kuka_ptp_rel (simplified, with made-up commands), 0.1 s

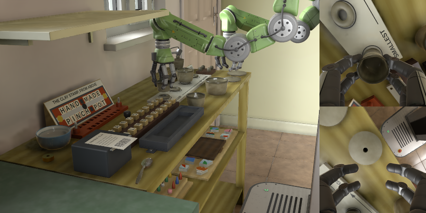R joints -17 -52 82 81 123 143 -5, 351 -116 61, 0 0 -100, -82 57 0, 48, tips 19 -32 131, 18 32 131, -18 32 131, -18 -32 131. L joints 7 1 51 64 115 153 74, 528 251 71, 0 0 -100, -82 57 0, 37, tips 19 26 146, 18 -27 146, -18 -26 146, -18 26 146. Torso joints 685. Base. Camera -65 1593 453, 40 -86 -31, -91 -41 -3

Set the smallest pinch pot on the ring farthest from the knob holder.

R: GRIP(48.5)
L: PTP_REL {A1 0.01, A2 0.07, A3 -0.15, A4 0.05, A5 0.09, A6 -0.11, A7 0.08}
L: GRIP(22.2)
